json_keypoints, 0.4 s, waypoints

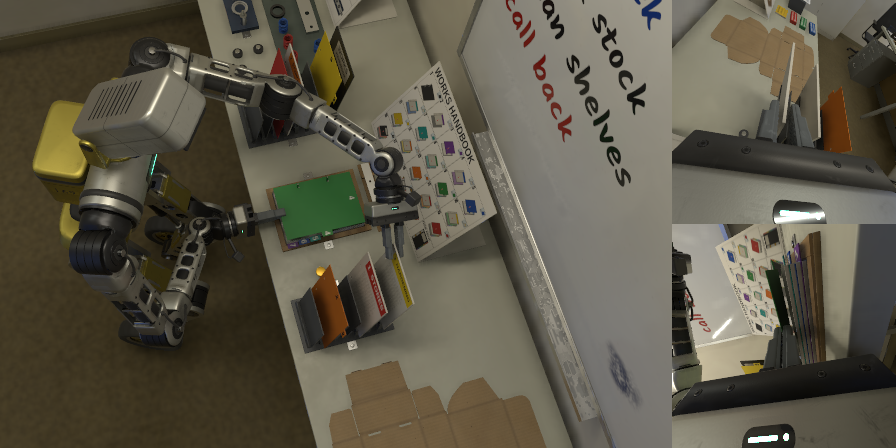R 369 59 46, 91 42 -4, -4 -2 -100, 0. L 654 -68 253, 25 -82 -52, -89 -40 20, 15. Base. Camera 501 -643 1916, 1 35 -94, 99 15 6
{"right": {"points": [260.2, 9.2, 51.2, 369.6, 59.4, 56.3, 368.8, 59.0, 35.9]}, "left": {"points": [624.0, 30.1, 314.5, 638.8, -75.2, 256.2, 670.1, -61.0, 249.1]}, "base": [0.0, 0.0, 0.000]}

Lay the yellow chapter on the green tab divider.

{"right": {"points": [260.2, 9.1, 51.2, 369.8, 59.4, 63.9, 368.6, 58.7, 28.5]}, "left": {"points": [623.9, 30.0, 315.1, 645.4, -72.3, 255.3, 663.3, -64.1, 251.2]}, "base": [-0.1, 0.0, 0.000]}
